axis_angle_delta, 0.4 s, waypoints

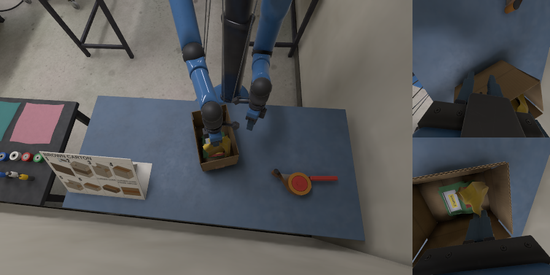R 543 204 207, 15 13 -98, 76 62 20, 3. L 379 308 186, 27 8 -96, 96 1 27, 31. Base. Camera 792 347 1067, -28 -21 -94, -47 88 -6

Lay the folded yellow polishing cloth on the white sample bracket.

right position: 1.4 1.0 -4.5; rotation: -0.21 0.94 0.27 1.6; gripper: 0.0
left position: 0.0 0.0 0.0
base: 0.0 0.0 0.0
